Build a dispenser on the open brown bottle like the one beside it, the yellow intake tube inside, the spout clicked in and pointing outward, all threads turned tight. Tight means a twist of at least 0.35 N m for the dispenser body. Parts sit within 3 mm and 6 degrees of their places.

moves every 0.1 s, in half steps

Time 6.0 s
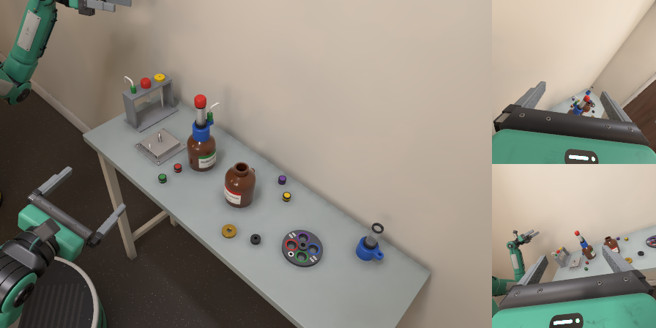C547 R436654374540510591584536459110e373730303 L419641531598508482485468407110e315715530

R497498498 L497498498
B501498501
B504495503
R500500497 B508489506
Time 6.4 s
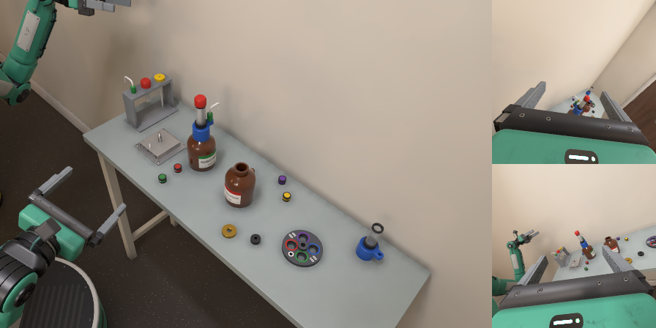C547 R437654374540510591584536460110e374730302 L419641530598508482486467407110e315715529

B513483510
B518477513
B522472516
B525467519
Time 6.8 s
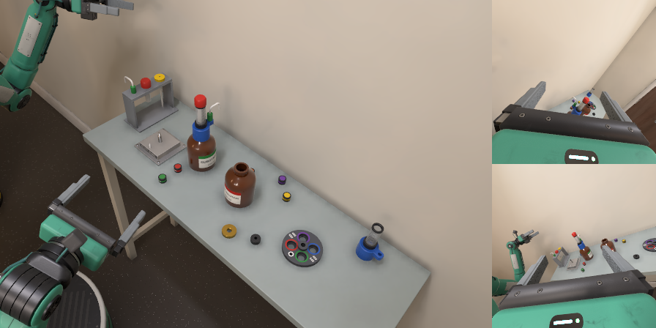C547 R447654370536510593586537463110e385730296 L422641525599508486490467406110e319714521

B528463522
B532459524
B536455527
L502498497 B538452528
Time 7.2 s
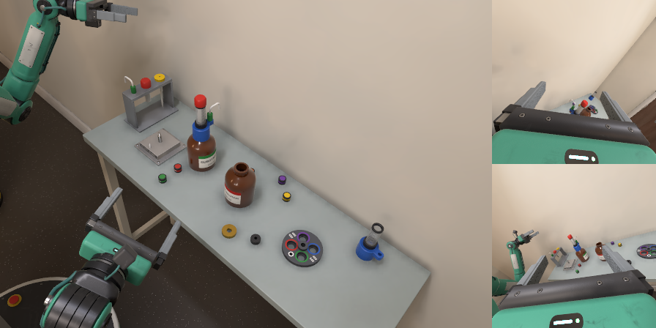C547 R464654363529510595588536470110e408730286 L428641516600508494497467406110e325715505

B540449530
B542447531
B544444533
B545443534
